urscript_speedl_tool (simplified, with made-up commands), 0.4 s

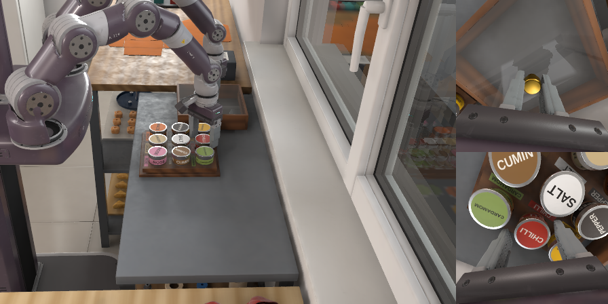R -21 833 1331, -1 100 0, -77 -1 64, 70. L -6 819 1596, 0 100 0, 64 0 77, 27. Base. Camera 893, 3 55 83, 100 -6 0

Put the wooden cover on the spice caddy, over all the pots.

right: speedl(in_tool([0.054, -0.050, -0.092, 0.00, 0.00, 0.00]), a=5)
right: rq_move(64)
left: speedl(in_tool([-0.022, -0.055, -0.124, 0.00, 0.00, 0.00]), a=5)
left: rq_move(255)
set_base([0.000, 0.000, 0.000])
